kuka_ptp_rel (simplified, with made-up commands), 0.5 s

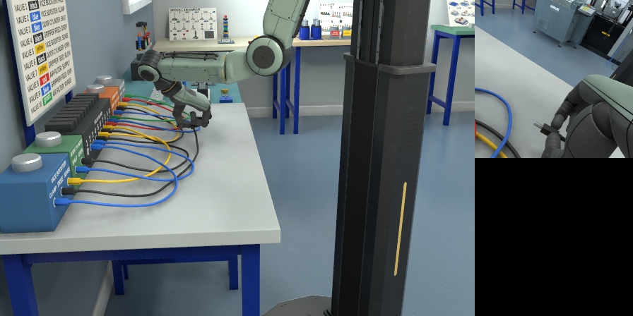R joints 38 12 76 -34 -111 144, 319 -359 892, -1 -26 -96, -100 5 0, 0, tips 22 41 129, 25 67 131, 8 53 84, -14 49 74. Torso joints 828. Base. Camera 667 1139 1357, -29 -89 -35, -95 32 -1

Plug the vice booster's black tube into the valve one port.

PTP_REL {A1 -5.04, A2 -9.43, A3 14.66, A4 -3.47, A5 -2.23, A6 -7.23}
GRIP(0.1)
SET_thumb({thumb_x 0.0, thumb_y 2.4, thumb_z -1.7})
SET_index({index_x 1.0, index_y -3.2, index_z -1.7})
SET_middle({middle_x 0.1, middle_y 0.1, middle_z -6.9})
SET_ring({ring_x 0.0, ring_y 2.0, ring_z -5.3})
